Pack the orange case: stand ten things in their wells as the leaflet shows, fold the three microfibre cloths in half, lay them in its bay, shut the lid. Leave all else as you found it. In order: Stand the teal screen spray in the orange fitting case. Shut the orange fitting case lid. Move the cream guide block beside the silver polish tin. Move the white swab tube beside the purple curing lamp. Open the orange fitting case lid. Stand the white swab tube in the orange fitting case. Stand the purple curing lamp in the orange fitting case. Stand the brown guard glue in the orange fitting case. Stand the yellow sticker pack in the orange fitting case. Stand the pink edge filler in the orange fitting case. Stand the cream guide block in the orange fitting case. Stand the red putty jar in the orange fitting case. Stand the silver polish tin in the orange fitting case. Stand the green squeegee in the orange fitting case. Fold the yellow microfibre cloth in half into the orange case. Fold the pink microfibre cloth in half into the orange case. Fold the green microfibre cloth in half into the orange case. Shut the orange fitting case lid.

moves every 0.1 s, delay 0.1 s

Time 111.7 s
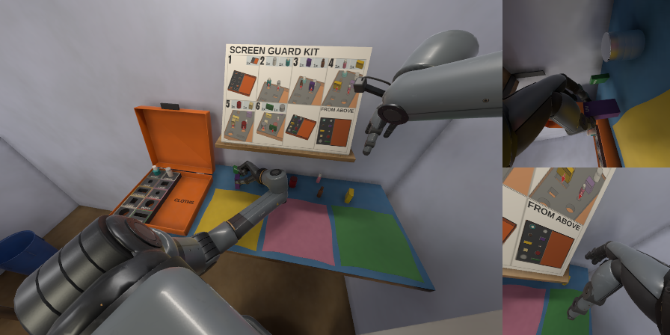C543 R582563349500600501557500582096t517487622i529606623m506607625r482607621e580491240 L483637384416554508501516401014t516475624i525432625m506456565r487459558e460623292 E535542

L472483485500511501500
L468484487500512501500
L467487490500512502500
L470491495501512502500
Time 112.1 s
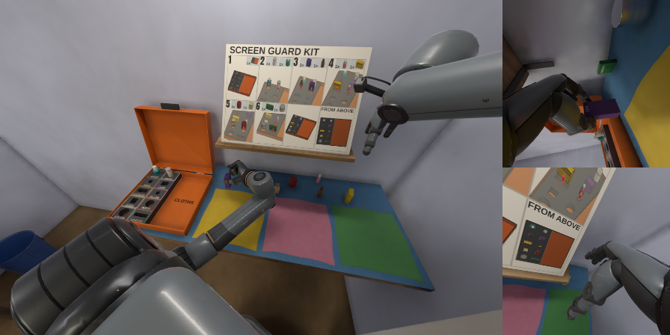C542 R582563349500600501557499582096t517487622i529606623m506607625r482607621e580491241 L471630378418553522484516403015t516475624i525432625m506455564r487458557e443625282 E535542

L474494499501512502500e460492484
L476496500501512502500
L477497501502512501500
L479497502502513501500
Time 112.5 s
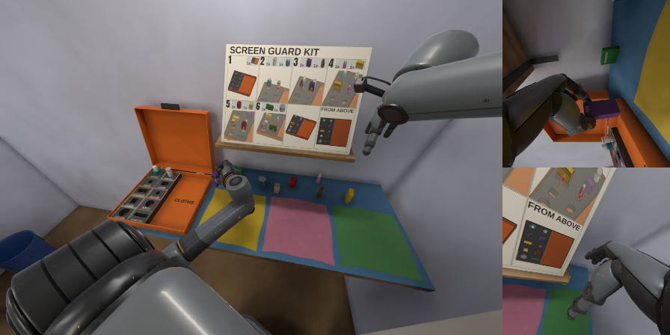C543 R583563349500600501557500582096t517487622i529606623m506607625r482607621e580491240 L460627378422550538466516408015t516475624i525432625m506455564r487458557e426621274 E535542

L480497502501513501500
L480497501501513501500
L480497501502514501500
L481498502502514501500
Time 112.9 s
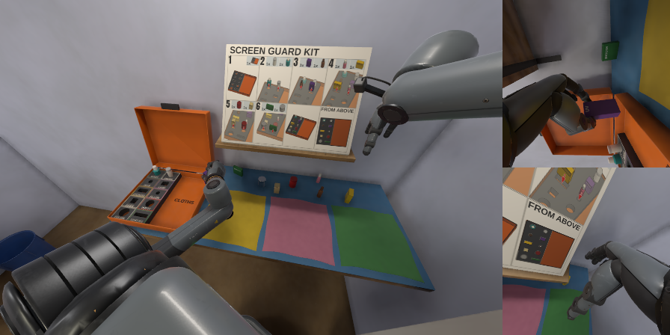C543 R582563349500600501557499582096t517487622i529606623m506607625r482607621e580491240 L453626379429549552450517415015t516475624i525432625m506455564r487458557e416615268 E535542

L481498502502513501500
L481498502501513501500
L481498502501513501500
L481498502502513501500
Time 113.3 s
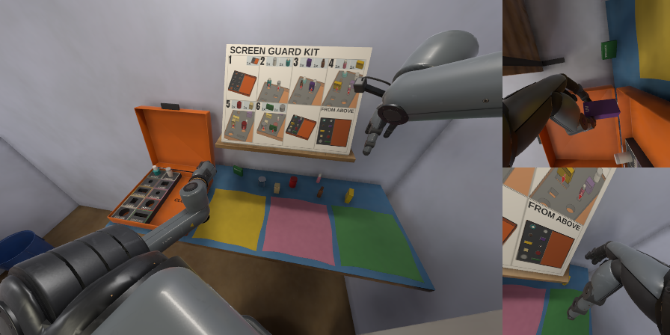C543 R582563349500600501557499582096t517487622i529606623m506607625r482607621e580491240 L444625381443546568431518430015t516475624i525432625m506455564r487458557e402603259 E535542

L481499502502513501500
L480500502501514501500t502492499r500499499
L480499502501514501500
L479500502502513501500
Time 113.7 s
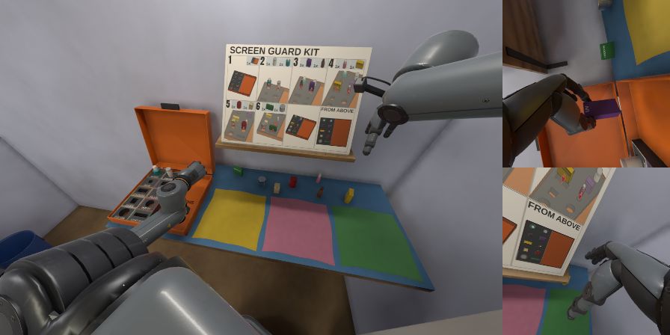C542 R582563349500600501557499582096t517487622i529606623m506607625r482607621e580491241 L436625382457544579418518445015t516475624i525432625m506455564r486457556e397597252 E535542

L478500502501513501500
L477500502500513501500
L476500502499513500500
L475501501497513500500
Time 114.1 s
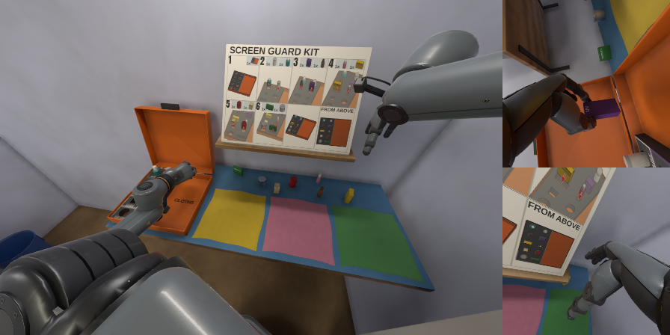C542 R582563349500600501557499582096t517487622i529606623m506607625r482607621e580491241 L427625383473543586409518463015t516475624i525432625m506455564r486457556e397595249 E535542

L474501500496513500500
L473502499496513500500
L472503499495513500500
L471504499495512500500
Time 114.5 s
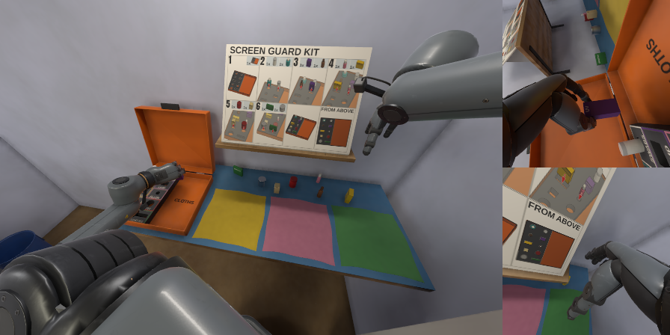C543 R582563349500600501557499582096t517487622i529606623m506607625r482607621e580491240 L417626383488547588404516479015t516475624i525432625m506455564r486457556e393590252 E535542

L471505500495512500500
L472505501496513499500
L474506502496512499500
L478507503496509500500
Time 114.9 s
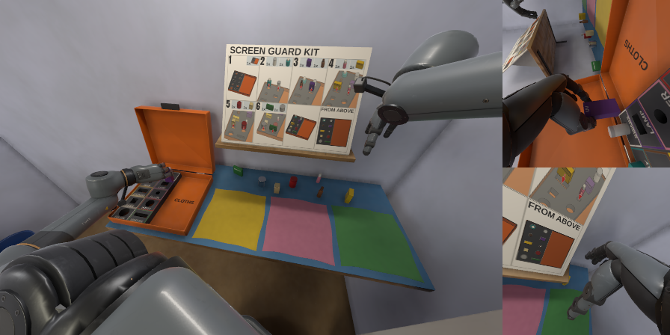C542 R582563349500600501557499582096t517487622i529606623m506607625r482607621e580491240 L403629383508553584401516499015t516475624i525432625m506455564r486457556e389583263 E535542

L483508503497506501500
L489508504
L494508504
L497504502
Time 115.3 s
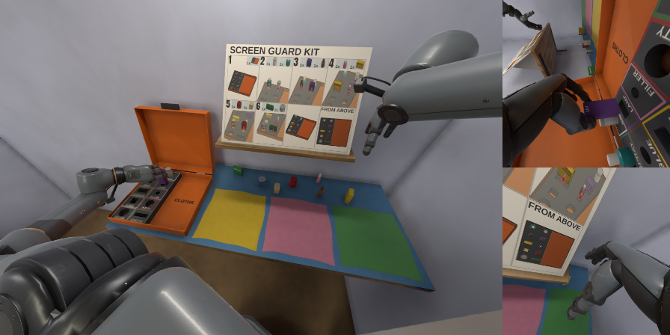C543 R582563349500600501557499582096t517487622i529606623m506607625r482607621e580491240 L397632384514556582401516506015t516476624i525432625m506455564r486457556e390583269 E535542

L499501500
hold
L500500499500500500500
hold
hold
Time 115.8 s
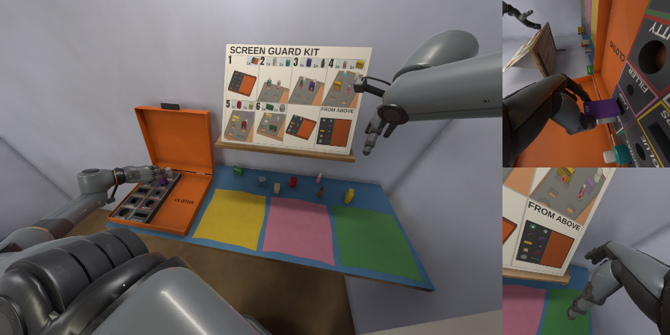C542 R582563349500600501557499582096t517487622i529606623m506607625r482607621e580491240 L396633384514556582401516506015t516476624i525432625m506455564r486457556e390584270 E535542

L501501501
L501503501501501499500
L500503500
L500503500501501499500
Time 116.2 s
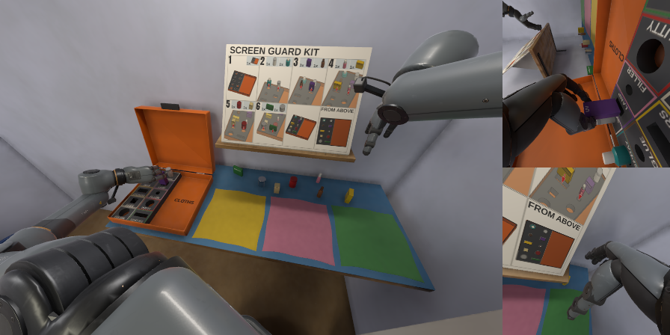C543 R582563349500600501557499582096t517487622i529606623m506607625r482607621e580491240 L396634384515555582402517506015t516476624i525432625m506455564r486457556e390585270 E535542

hold
L500501500
L500502499
L500503499
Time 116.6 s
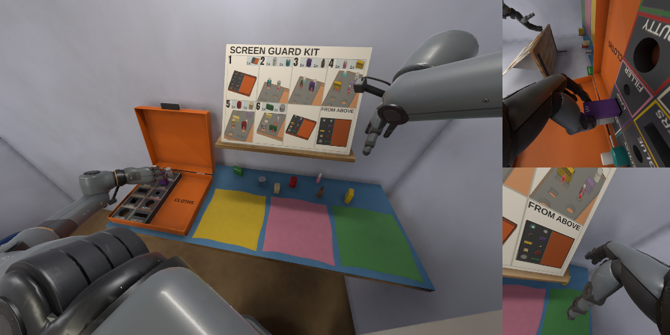C543 R582563349500600501557499582096t517487622i529606623m506607625r482607621e580491240 L396635385516555582402517507015t516476624i525432625m506455564r486457556e391585271 E535542

L500505500
L500507500
L501508500
L501508500
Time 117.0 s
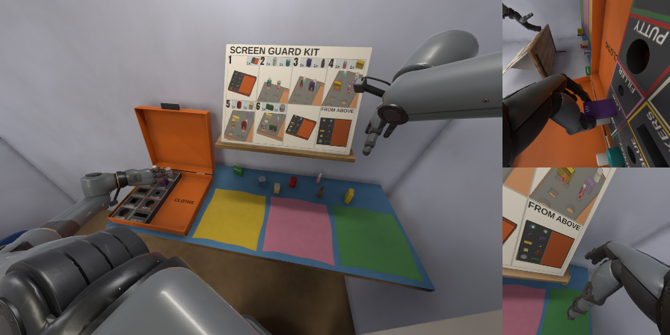C543 R582563349500600501557499582096t517487622i529606623m506607625r482607621e580491240 L396638385516555582402517507015t516476624i525432625m506455564r486457556e392587272 E535542

L500508500
L500507499
L500505499
L500503500
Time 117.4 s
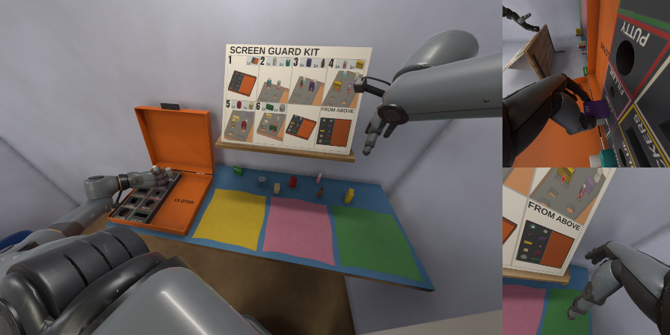C543 R582563349500600501557499582096t517487622i529606623m506607625r482607621e580491240 L396641384516555582402517507015t516476624i525432625m506455564r486457556e393588272 E535542

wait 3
Lt501496499i499504499
Lt500501500i500501500
Li500499500
Lt500501500i500498500
Lt500502500i500497500
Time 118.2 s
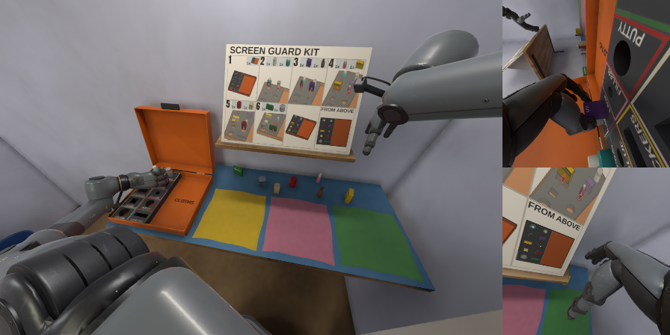C543 R582563349500600501557499582096t517487622i529606623m506607625r482607621e580491240 L396641385516555582402517507017t516477624i525431625m506455564r486457556e393589273 E535542

Lt500503500i500497500
Lt500506500i500494500m500501504r500502504
Lm500500506r500501505
Lt500503500m500500506r500500506
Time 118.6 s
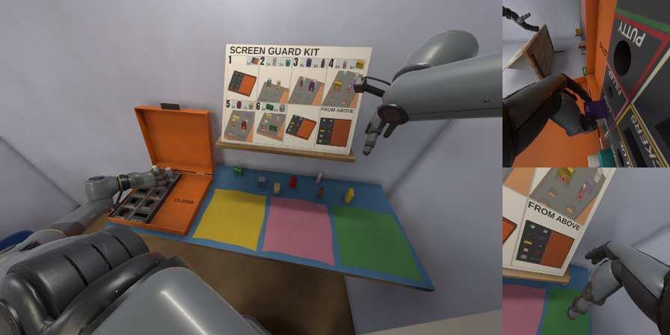C542 R582563349500600501557499582096t517487622i529606623m506607625r482607621e580491241 L396641385516555582402517507023t516481624i526426625m506456566r487458558e393589273 E535542

Li500499500m500500506r500501506
Lm500500505r500501505
Lt501500500m500500504r500502504
hold
